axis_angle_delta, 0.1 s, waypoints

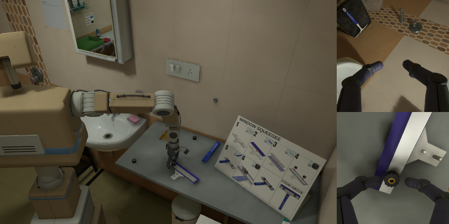R 114 -622 23, 0 1 -100, -88 47 0, 38, tips 0 -28 130, 0 27 130. L 452 286 271, 86 9 -51, 42 46 78, 35, tips 0 26 146, 0 -25 146. Base. Camera -891 -566 1076, 82 -3 -57, -4 -100 -1

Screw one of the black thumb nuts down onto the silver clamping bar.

right position: 0.0 0.0 0.0; rotation: 0.00 -0.02 1.00 15.0; gripper: 3.9; thumb: 0.0 -0.1 0.0; index: 0.0 0.0 0.0
left position: 0.0 0.0 0.0; rotation: 0.98 0.09 -0.19 0.1; gripper: 3.5; thumb: 0.0 0.0 0.0; index: 0.0 0.0 0.0
base: 0.0 0.0 0.1
